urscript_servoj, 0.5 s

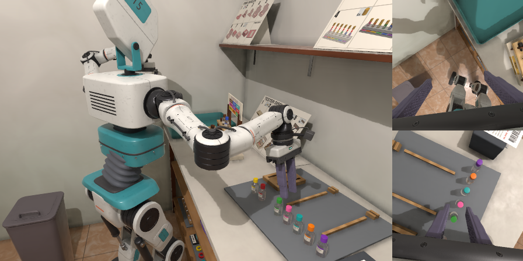R joints 101 121 -97 115 -109 96 -85, 190 -630 926, -6 -24 -97, -98 21 0, 39. L joints 128 61 -97 116 -61 105 -91, 351 266 1116, 0 0 -100, 51 -86 0, 128. Torso joints 360. Base. Camera -528 -824 1407, 72 59 -36, 63 -78 -1
servoj([1.7692, 2.1166, -1.6987, 2.0093, -1.8987, 1.6808, -1.4853]) # right
rq_move(176) # right
servoj([2.2394, 1.0563, -1.6926, 2.0266, -1.0666, 1.8327, -1.5927]) # left
rq_move(0) # left
set_torso([0.360])
set_base([0.000, 0.000, 0.0000])

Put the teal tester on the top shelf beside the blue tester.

servoj([1.7521, 2.1689, -1.7191, 1.8614, -1.9330, 1.5884, -1.6372]) # right
set_base([0.000, 0.000, 0.0001])
